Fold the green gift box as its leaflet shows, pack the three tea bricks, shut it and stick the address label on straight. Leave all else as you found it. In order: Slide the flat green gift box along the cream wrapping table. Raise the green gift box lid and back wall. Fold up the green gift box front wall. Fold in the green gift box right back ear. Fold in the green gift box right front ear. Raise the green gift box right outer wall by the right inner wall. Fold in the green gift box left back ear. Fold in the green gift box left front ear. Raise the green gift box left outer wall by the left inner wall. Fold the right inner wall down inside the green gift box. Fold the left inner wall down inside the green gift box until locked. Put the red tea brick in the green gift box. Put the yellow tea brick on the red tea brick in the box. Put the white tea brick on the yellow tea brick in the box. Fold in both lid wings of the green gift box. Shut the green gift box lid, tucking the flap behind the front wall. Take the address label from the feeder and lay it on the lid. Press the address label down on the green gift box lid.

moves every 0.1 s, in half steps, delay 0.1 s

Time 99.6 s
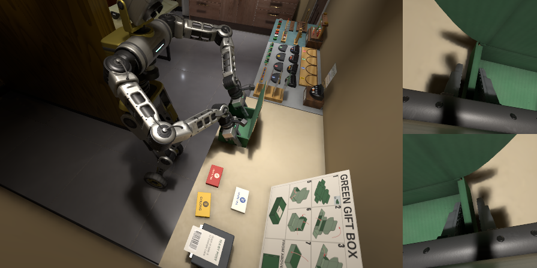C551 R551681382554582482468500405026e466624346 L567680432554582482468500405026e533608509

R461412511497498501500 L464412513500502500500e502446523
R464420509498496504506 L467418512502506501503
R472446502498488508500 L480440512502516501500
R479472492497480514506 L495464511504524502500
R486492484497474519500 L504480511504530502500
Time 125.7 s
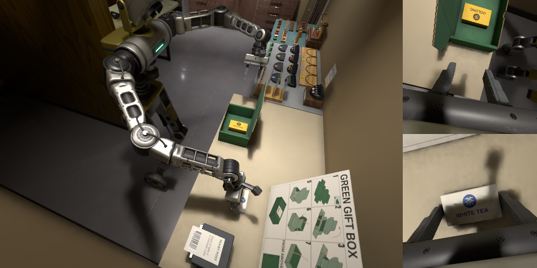C551 R542687313532594488466500406098e456617337 L568644453485590459405499532049e529593531

R500500500500500500496
hold
R500500500500500500496
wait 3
R500478500
R500452500e490470488
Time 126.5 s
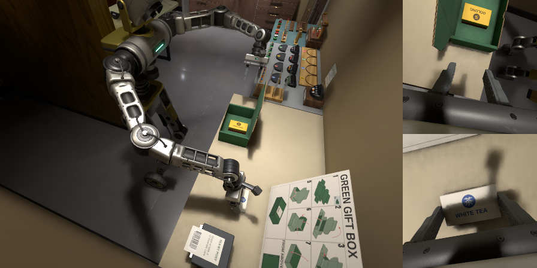C551 R542687313532594488466500406095e456616337 L568644453485590459405499532049e529593531

R498424504
R495412513499500502500
R490422533500500504500
R483444556502500505500
R476466580504500506500
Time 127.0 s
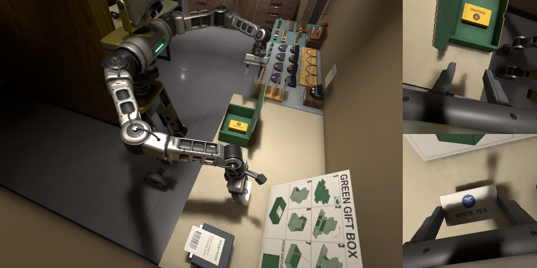C551 R540667319531594488466499406095e451607332 L568644453485590459405499532049e529593531

R471480597504500509500
R469488605504498511500
R469488605504498511500
R472490605504500509500e512492504
R479490604504500506500e519494507
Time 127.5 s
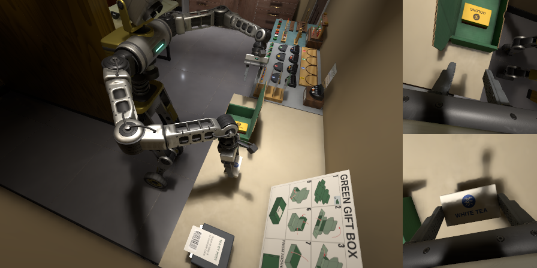C551 R533662345523597491466499406095e451606332 L568645453485590459405499532049e529593531

R492492604e533498514
R503494605
R516494602500498500500
R528496599500498496500
R539498600499500493500
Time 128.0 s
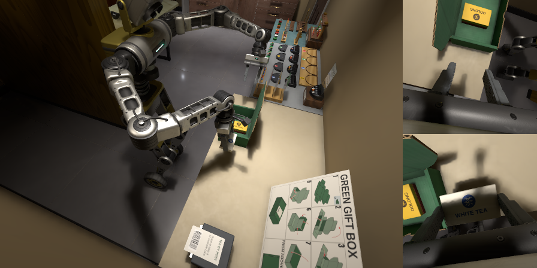C551 R534660373522597492467499406095e464607339 L568644453485590459405499532049e529593531

R544498599497500492500e569502555
R546498599497498492500e568498561
R545498597498498490500
R544502594498500490500
R542508586497500492500
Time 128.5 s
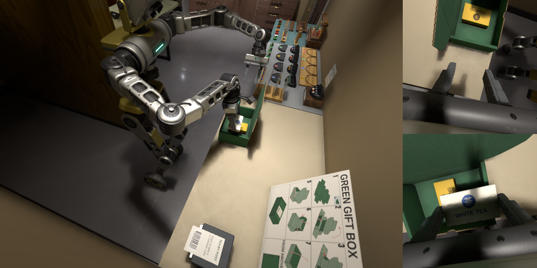C551 R546659400529595490467500406095e482608356 L568645453485590459405499532049e529593531

R529526553498498495500
R516538517
R505526498
R501508498
hold
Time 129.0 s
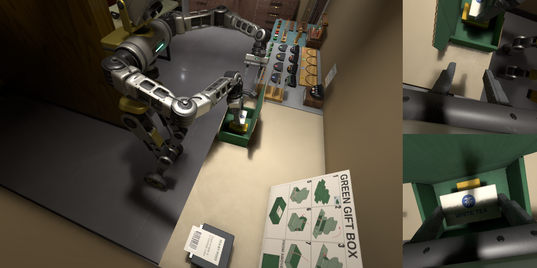C551 R552665409532594489467500405095e486611362 L568644453485590459405499532049e529593531

hold
R500518500
R500536500
R499552502e496518503
R499556502
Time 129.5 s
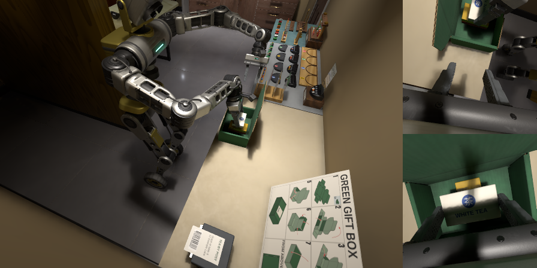C551 R552673410532594489468500405095e485614363 L568644453485590459405499532049e529593531

R500542500
R499524502
R500508500
hold
hold
R500502500500500500515
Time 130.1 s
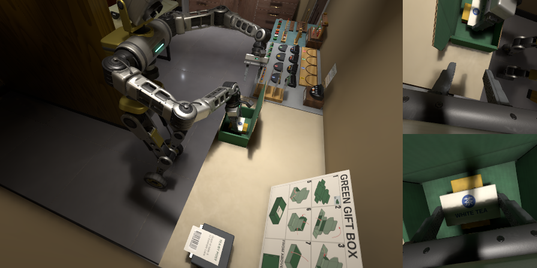C551 R552679410532594489468500405095e485617364 L568644453485590459405499532049e529593531

hold
hold
R500500500
R498488499
R497464501
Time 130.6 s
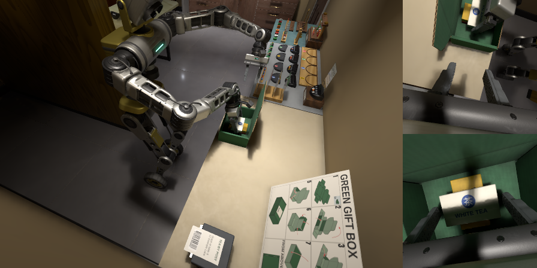C551 R552679410532594489468500405110e485617364 L568644453485590459405499532049e529593531

R497438501
R496416500500498500500
R493418492501492498496e497454479
R492440480502482496500e481466461
R492466471504472493494
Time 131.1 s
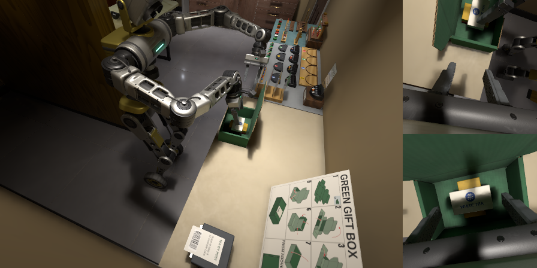C551 R550660409534594491472501404106e484608358 L568644453485590458405499532049e529593531

R493482465505466491500
R493490461505464491495
R493490461505464491500
R490490462505464491494
R490490462505462491500
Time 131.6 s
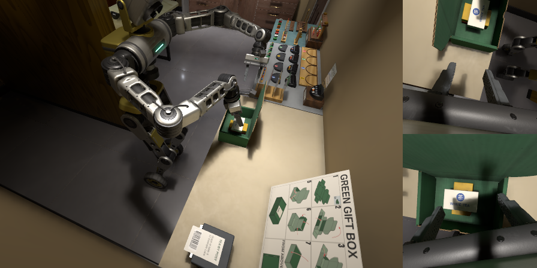C551 R548656399542590507504506400088e471608344 L568644453485590459405499532049e529593531

R490490462505462491495
R490492462505464491500
R490492462505464491495
R490490462505462491500
R489490461505462491494
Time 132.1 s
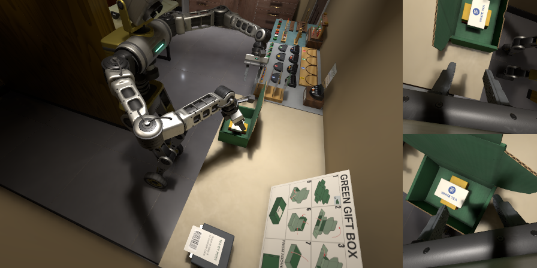C551 R545653388544586526539508408079e458608336 L568644453485590459405499532049e529593531

R489490461505462491500
R489490461505462491495
R488490462505462491500
R486490461503462490494
R487490460503462490500e489496495
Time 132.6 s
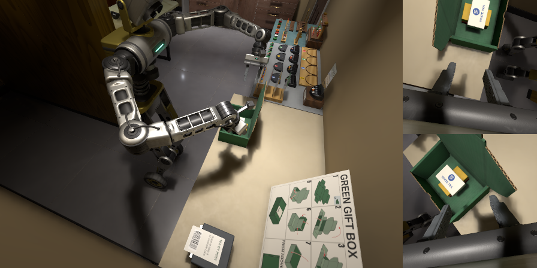C551 R542650379539581543567507426068e452609333 L568644453485590459405499532049e529593531

R486490461505462491495 L506500496
R487490460505464491500 L519500489501500498500
R490492462504464493495 L536498478
R497492462502466492500 L556494465501502498500
R519490467502472492500 L558494464
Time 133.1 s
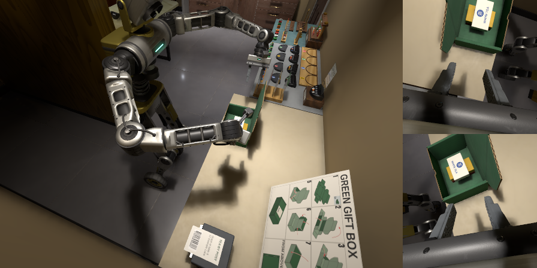C551 R538647367526576559590503456052e452610333 L573644450486590459405500532049e532594522

R553490475503482495500 L545498473
R569492488501490498500 L527498487
R564496494 L512500495
R545498496
hold
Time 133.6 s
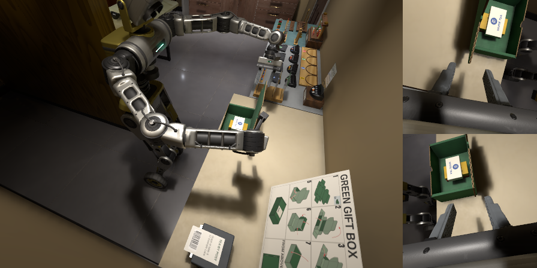C551 R552645362521574564595500468052e471608344 L582643444486590459406500533049e533594512

hold
hold
hold
hold
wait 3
R503512508501506503493 L503514490500504504494
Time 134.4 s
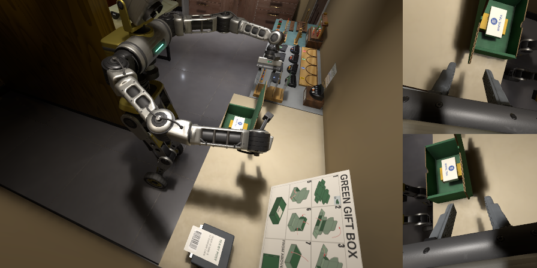C551 R553645361522575563595500468052e471608344 L581643444486590459406500533049e533594512

R505522516502510505479 L505528482501506507481
R509532522502510505500 L499540475502504505500e503514459
R508536529502508505493 L496542478501502503494
R507530526 L495534484
R507522517 L498524490
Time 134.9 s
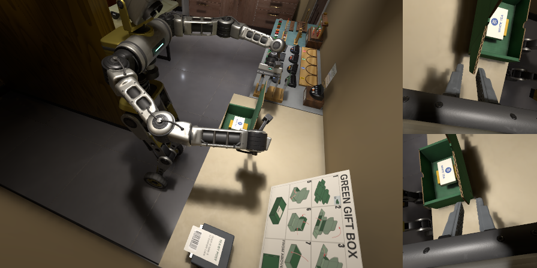C551 R554652367523575562592505461024e471612345 L581652439481590460407496536024e533599503

R504508509 L498512495
R501502503
hold
R498500499500500500476 L500498500500500500476
hold
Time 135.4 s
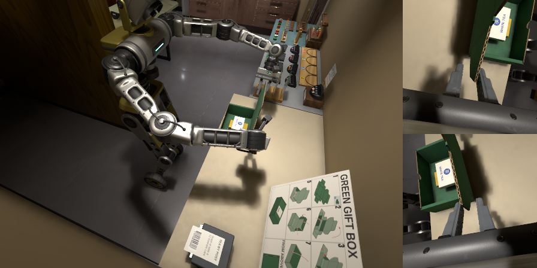C551 R555654368523575562592505461021e471612346 L581654438481590460407496536023e533600503

hold
hold
hold
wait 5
R497500501498508499500 L496498500501492498500
R494500504499516497500 L490498502501482498500
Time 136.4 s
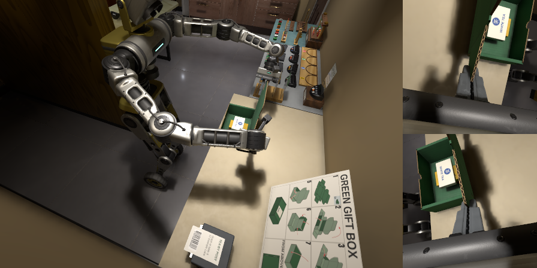C551 R555654368525575562591504459002e470613345 L581654438482590460406496533002e533599505

R487500507499524497500e452502462 L485498504500474496500
R487500509497532496500 L483500503500468496500e496484561
R484500510497534496500 L480500504497464496500e494482557
R483502512499534497500 L479500501498462495500e492480547
R485502512499536497500 L479500501498462495500
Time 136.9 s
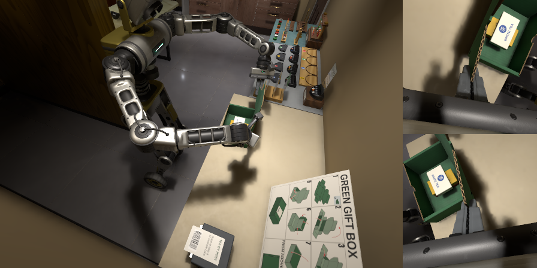C551 R551654371544574550575500434002e455612335 L576654439499590456400501504002e532596520

R485502512499536497500 L480500499497462496500
R487502513499534497500 L481500497497462496500
R487502513499534497500 L481500497497462496500
R487504516499534497500 L480502495497462496500
R489504517500534496500 L483502494497462496500e497476501
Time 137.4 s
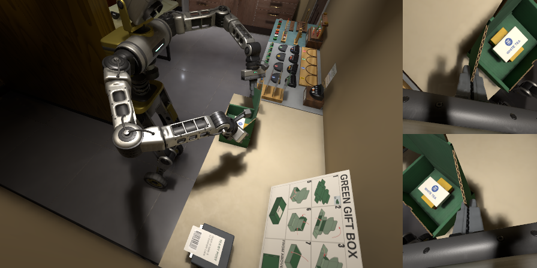C551 R548655374562572531549496413002e446611331 L571655439518588457405504468002e530591527

R489504517500534496500 L481502493497462496500
R491504518502534496500 L482502491497462496500
R494504517502534496500 L484502492495462497500
R495504518502534496500 L485502490495464497500
R495506518502534496500 L486502488495464497500
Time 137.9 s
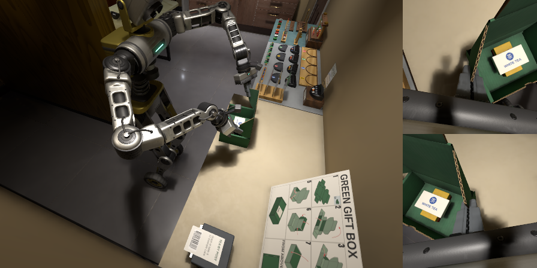C551 R546655378572569512521495402002e446613331 L566655437534586462421505439002e530587525

R495506518503534495500 L487504487495462497500
R498506517503536495500e530524520 L487504487495462497500
R498504517503534495500 L487504487495462497500
R501504516503534495500 L489504486495464497500e507500459
R501506516503534495500 L489504486495464497500
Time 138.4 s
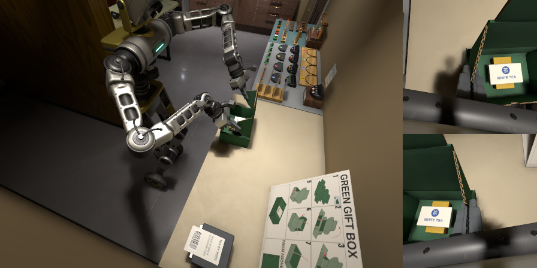C551 R545656383576565488487497401002e453620336 L563656434549583473447503415002e532588519

R503504517503534495500 L489504486493464496500
R501506516502532492500 L491506487491466495500
R496512512499522484500 L490510493491476487500
R489518508493510474500 L487518500490488475500
R487524504489502468500 L485522504489496468500
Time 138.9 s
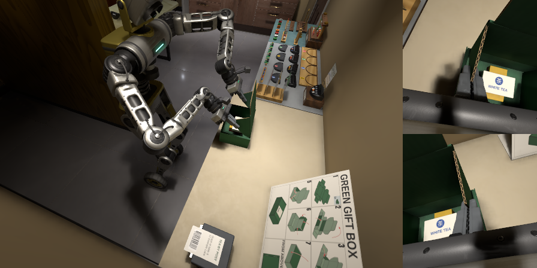C551 R544659387579553468461502408002e460630345 L559658431565574481473499404002e533592509

R487526504488500465500e478530504 L487524504488500465500e502532487
R489526504488500465500e490514502 L489526504488500465500e502536483
R490526502488500467500e483532512 L492526503489500468500e499542479
R492520503490500475500 L493520501491500473500e499536484
R495514502494500481500 L493514501494500481500
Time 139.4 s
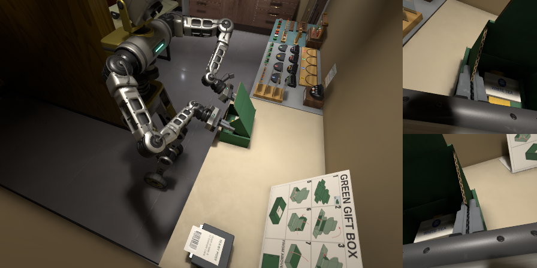C551 R541664388590524464462504407002e456637346 L557664432583549474473496404002e533600505

R499508502 L497508501496500489500
R500504500499500497500
hold
R500500500
L501500498500500500522
hold
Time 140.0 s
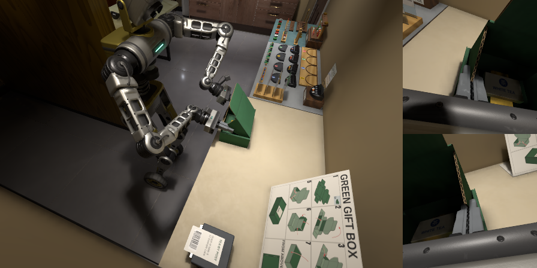C551 R541666388592517464463505407002e454640348 L556666432586543474472496404002e533604504

hold
hold
L497498501
L481490506
L465478512502502501500
L463470520509510505503
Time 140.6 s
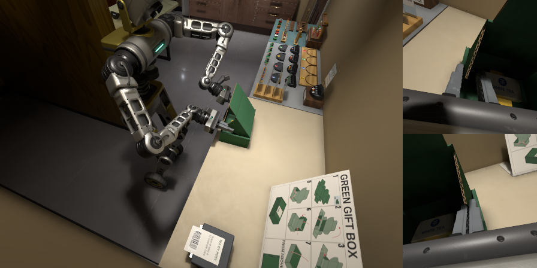C551 R541666388592518464463505407002e454640348 L553664433586544473472496404024e533604504

L470466528516518508506e502450537
L478466531520524510500e496440547
L480468530522526509503e494438557
L488468528522528509500e487436561
L495466524521528511503e480434557
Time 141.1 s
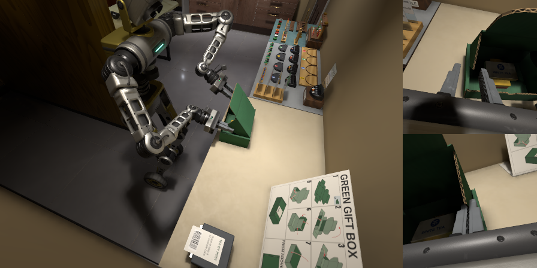C551 R541666388592518464463505407002e454640348 L546656440578553466456508410033e533592514

L505466516521528511500
L512468511523528512504
L519468507523528512500e474456543
L521466504521528511503e475464537
L521466504522528509500e478464527
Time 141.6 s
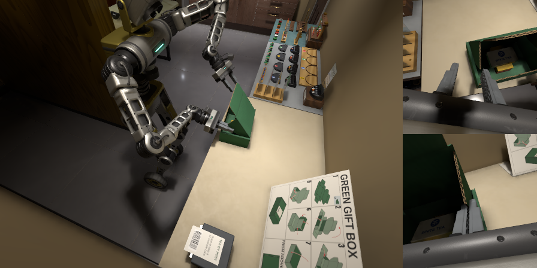C551 R541666388592518464463504407002e454640348 L548646444560570460431520431043e525574531

L521464504524528510503e482472518
L521466502523528512500e485472508
L521468499523530512503
L521470493524530510500
L522472487522528509504
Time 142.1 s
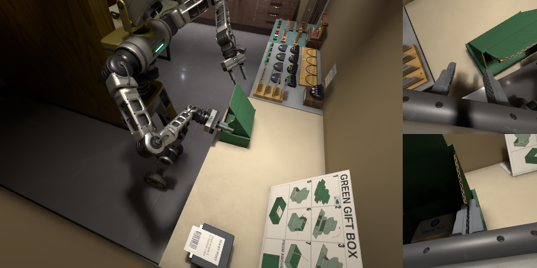C551 R541666388592518464463504407002e454640348 L554636444542583463413525457049e522566531

L521474481521528511500
L521476477523530512503
L522478471524530510500
L520480465524528510503
L514484460521528511500
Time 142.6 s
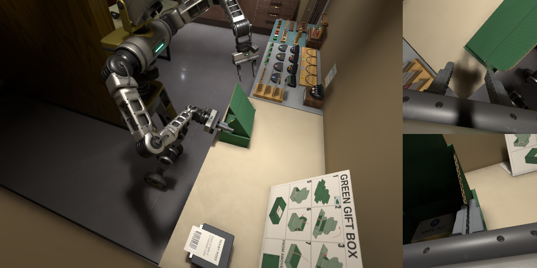C551 R541666388592518464463504407002e454640348 L560630439526592472404523484056e524564522

L507490454521530511503
L498498445522530509500
L491506437522528509504
L486512435522528509500e496516393
L481516436521526508500e490520396
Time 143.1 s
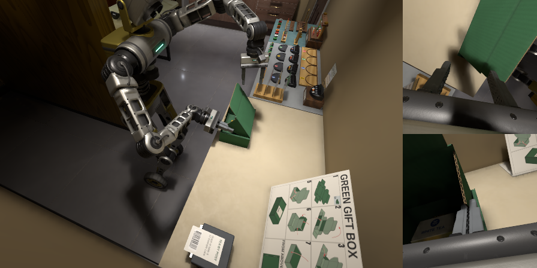C551 R541666388592518464463504407002e454640348 L560628423509599489402511518066e526569492

L472522454517520506500e490520428
L463530475509514505496e495512466
L459540497504506502500
L460550509502500501496
L475560510500500500500
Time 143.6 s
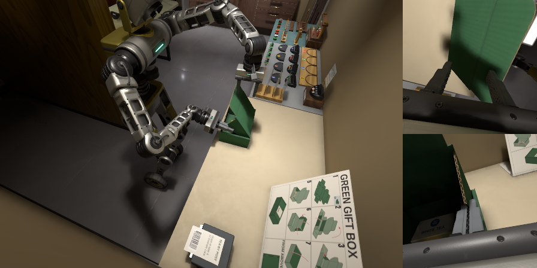C551 R541666388592517464463504407002e454640348 L551636415504600499405504532057e526572484

L491570504500500500494
L514568498e507532490
L530558493501500498490e503532481
L521536495
L504518500
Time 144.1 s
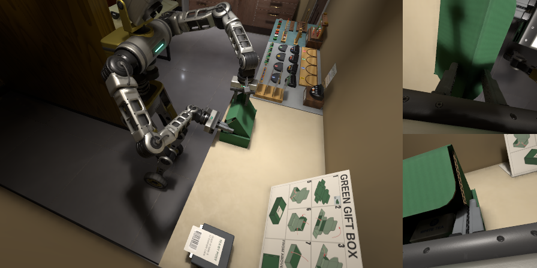C551 R541666388591517463462504408002e454640348 L551651415503600500406503533042e527579482

L501508503498498499500
hold
hold
hold
R499500502502500501520
hold
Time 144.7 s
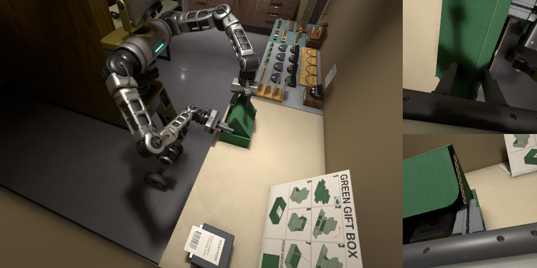C551 R541666388591517463462504408002e454640348 L551651415504600499406504533042e527579483

hold
hold
R490502502
R469500509
R443500516
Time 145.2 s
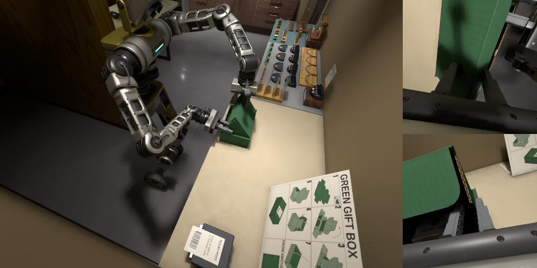C551 R539666389591518463462504408022e453641348 L551651415504600499406504533043e527579483

R422500521e471512495
R426494505e470500485 L501506503500500496497
R452484476e468482470 L496510503498500490500
R474478453 L491516504495498484496
R482474446 L485522504490498475500
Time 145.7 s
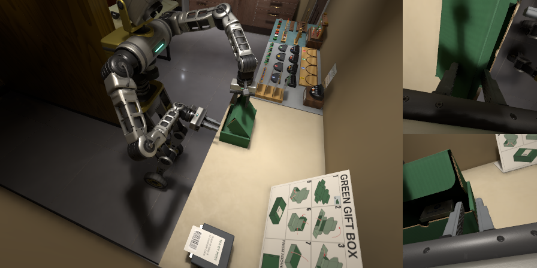C551 R523664390591518463462504408022e446640344 L550652416508600498406508533041e527578483

R483474444 L482526504489500468500
R483474444 L484530505489500468500e487466498
R487478451 L486532506491500469500e489478490
R489482463 L487532507491500469500e498502490
R494488477 L491530504491500473500e504514493
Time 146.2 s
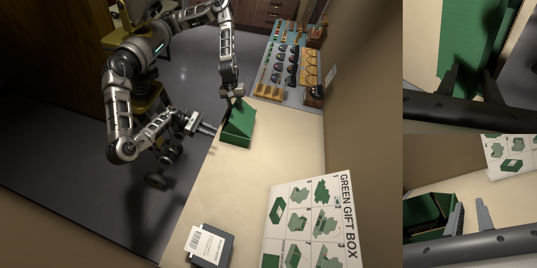C551 R517657374591518463462504408022e432628333 L546660417538592488414540530039e525571485

L494522504494500481500e504516493
L497514501496498489500e504514497
hold
L500502500500500500500
hold
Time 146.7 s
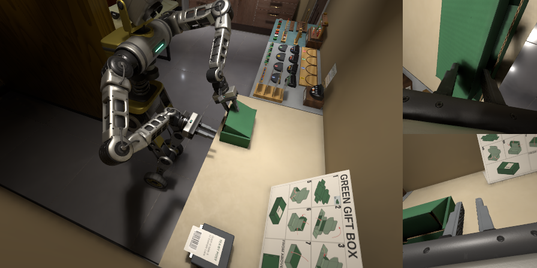C551 R517656372591518463462504408022e431627333 L544664418550585484420553528039e526574484

hold
hold
R493502483492500503500 L501506503501500507512
R487504464484498505500 L501510507504502513526
R480504443473498509500 L496512507509502522500
R473504428465498512503 L488512505511500532504
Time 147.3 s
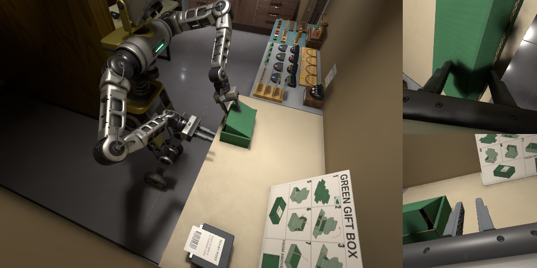C551 R515656367591517463463495407022e428624331 L544665419544589485416546530065e527574485

R472504423464498513500 L484514505511500537500
R472506423464498513500 L487516504512500535500
R470504422465498512500 L489524504511500532500
R470504422465498512500 L492532503509500527500
R469506424462498512500 L496528503505500516500
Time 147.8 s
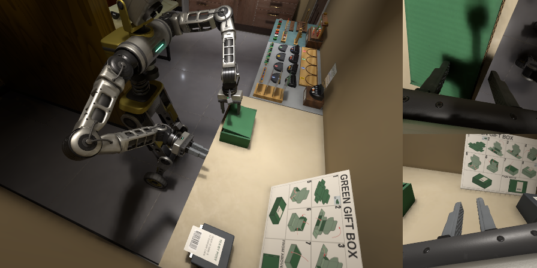C551 R506657344590515459468457416025e410609328 L541670420513599496407514533069e530584486

R469506424462498512503 L499516502
R468504426464498513500 L499508502502500501500
R468502426465498512500 L499504502
R471504425465498512500 L499496502e497490496
R471504425464500513500 L500484500502500501495
